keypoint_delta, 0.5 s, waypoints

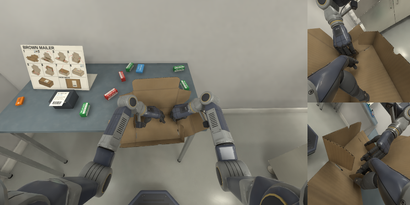R 136 653 420, -4 97 26, -99 -1 -11, 0, tips 15 42 124, 21 55 126, 4 54 125, -13 53 121, -28 52 110. L 2 645 387, 1 100 1, -96 1 -27, 92, tips 13 10 123, 21 -106 124, 5 -89 127, -13 -107 122, -28 -104 102. Base. Head 0 50. Camera 690, 0 77 64, 100 0 0

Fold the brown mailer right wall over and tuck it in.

R501511500502500497502501497t502522490i499488495m500495498r500498499l501498499 L465450486577515460536470547t502503500i500500499m499484498r500501500l500500501 B500500500
